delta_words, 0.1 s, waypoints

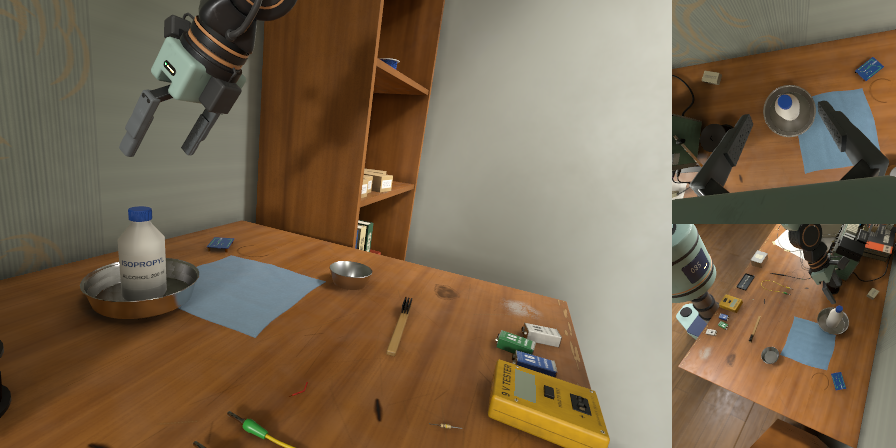R -217 38 466, -55 80 25, 41 0 91, 80. Camera 1020, 2 25 97, 100 -10 0

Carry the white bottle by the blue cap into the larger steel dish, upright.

done
